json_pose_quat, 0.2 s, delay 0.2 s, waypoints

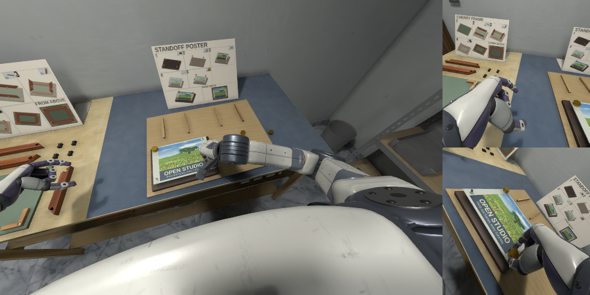R 394 -45 70, 0 -1 -100, 88 47 0, 11, tips 15 28 124, 15 63 125, 7 45 62, -10 43 56, -22 42 51. L 428 401 150, 28 -58 -77, -90 -44 0, 38, tips 11 -9 124, 21 -88 125, 5 -36 72, -9 -34 63, -20 -35 59. Base. Head -15 56. Camera 119 -18 584, 54 -14 -83, -26 -97 0
{"right": {"position": [0.394, -0.045, 0.070], "rotation": [0.002, 0.516, 0.857, -0.003], "gripper": 0.011, "thumb": [0.015, 0.028, 0.124], "index": [0.015, 0.063, 0.125], "middle": [0.007, 0.045, 0.062], "ring": [-0.010, 0.043, 0.056], "little": [-0.022, 0.042, 0.051]}, "left": {"position": [0.428, 0.401, 0.150], "rotation": [0.181, 0.797, -0.497, 0.291], "gripper": 0.038, "thumb": [0.011, -0.009, 0.124], "index": [0.021, -0.088, 0.125], "middle": [0.005, -0.036, 0.072], "ring": [-0.009, -0.034, 0.063], "little": [-0.020, -0.035, 0.059]}, "base": [0.000, 0.000, 0.000], "head": [-0.262, 0.979]}

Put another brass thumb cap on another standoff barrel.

{"right": {"rotation": [0.002, 0.513, 0.858, 0.000], "gripper": 0.000, "thumb": [0.016, 0.036, 0.122], "index": [0.016, 0.056, 0.123], "little": [-0.021, 0.041, 0.051]}, "left": {"position": [0.428, 0.400, 0.150], "rotation": [0.183, 0.797, -0.498, 0.289], "gripper": 0.037, "index": [0.021, -0.088, 0.126], "ring": [-0.009, -0.034, 0.064], "little": [-0.019, -0.034, 0.059]}, "base": [0.000, 0.001, 0.000], "head": [-0.273, 0.975]}
